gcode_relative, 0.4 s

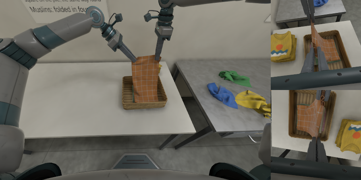R 646 -129 284, -3 3 -100, 100 6 -3, 2. L 638 8 279, 2 -64 -77, -100 -4 2, 11. Base. Head 0 49. Camera 135 0 576, 66 0 -75, 0 -100 0

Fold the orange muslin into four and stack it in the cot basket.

T1 G91 G1 X32.0 Y1.7 Z-36.7 A0.1 B-0.8 C0.0 S2.8
T2 G91 G1 X32.6 Y1.4 Z-36.5 A-0.3 B-0.5 C0.1 S1.1
